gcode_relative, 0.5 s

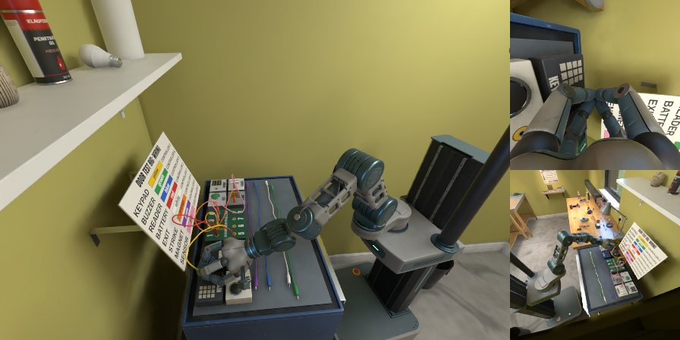R 830 122 1041, 85 -13 -50, 24 -75 61, 6, tips 0 -13 156, 13 0 156, 0 13 156, -13 0 157. Base. Camera 771 561 1676, -19 -81 -55, -97 23 -1

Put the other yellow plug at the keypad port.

G91 G1 X-4.5 Y0.4 Z-7.8 A0.0 B0.0 C0.0 S0.0
